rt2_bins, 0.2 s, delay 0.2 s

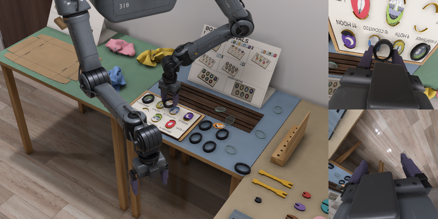R 536 -183 247, 0 0 -100, 0 -100 0, 94. L -48 174 59, 0 1 -100, -86 -50 0, 53. Base. Camera 1437 -554 1361, -70 33 -63, 43 90 0

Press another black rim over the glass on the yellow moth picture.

0 128 128 128 128 128 128 0 119 123 123 128 128 128 141 128 128 128
